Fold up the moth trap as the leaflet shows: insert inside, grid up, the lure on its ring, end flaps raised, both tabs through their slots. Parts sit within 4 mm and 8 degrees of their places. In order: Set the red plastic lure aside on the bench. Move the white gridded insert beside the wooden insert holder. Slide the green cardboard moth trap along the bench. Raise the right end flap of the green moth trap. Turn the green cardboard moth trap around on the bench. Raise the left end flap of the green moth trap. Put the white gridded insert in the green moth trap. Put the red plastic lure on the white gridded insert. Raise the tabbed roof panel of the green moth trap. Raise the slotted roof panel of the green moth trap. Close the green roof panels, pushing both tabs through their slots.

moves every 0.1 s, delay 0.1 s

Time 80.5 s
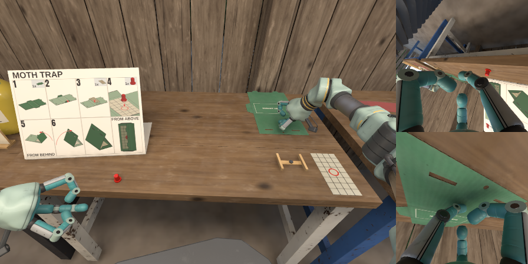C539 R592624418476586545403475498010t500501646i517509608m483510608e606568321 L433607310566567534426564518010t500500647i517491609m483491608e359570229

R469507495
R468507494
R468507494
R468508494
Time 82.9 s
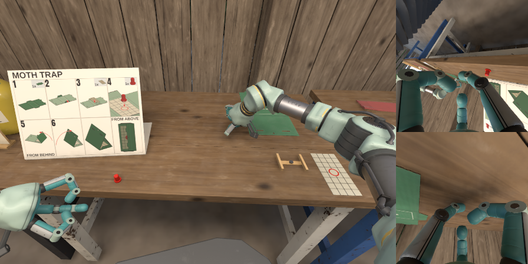C539 R536624409476586546403475498010t500499647i517509608m483510608e594570327 L433607310566567534426564518010t500500647i517491609m483491608e359570229

R485505471
R485505470t500495503
R485505470
R485505470
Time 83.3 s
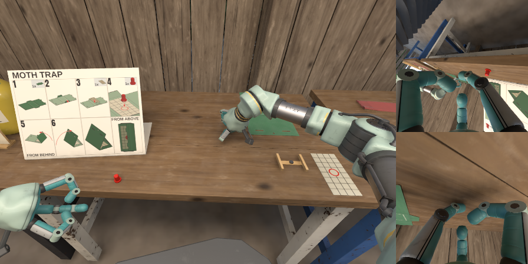C539 R531624402476586546403475498010t500500646i517509608m483510608e596570326 L433607310566567534426564518010t500500647i517491609m483491608e359570229

R485505471
R486505470t500495504
R485505470e498501501
R486505470e498501501
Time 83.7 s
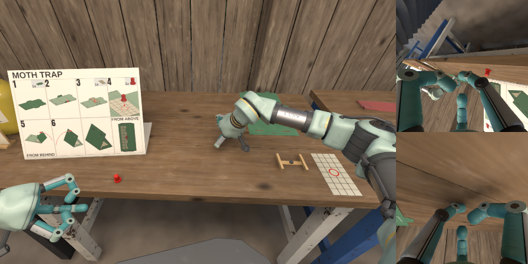C539 R525624392476586546403474498010t500500646i517509608m483510608e597571325 L433607310566567534426564518010t500500647i517491609m483491608e359570229

R485505470e496501502
R485506470e496501502
R486506471t500494503e496501502
R490506478e495503502
